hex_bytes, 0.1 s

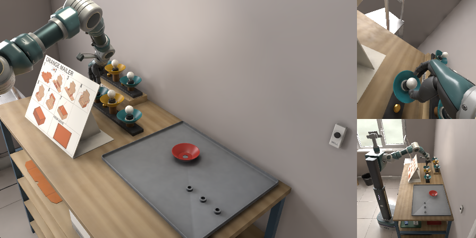R -371 664 1414, -1 100 -1, -54 0 84, 43, tips 15 18 124, 24 76 126, 7 76 125, -10 40 64, -22 39 59. Base. Camera 787, 2 52 86, 100 -3 0

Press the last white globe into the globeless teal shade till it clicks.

8227EB73E80080080076D7FF7C1800800839800800839800800800800800800800800800800
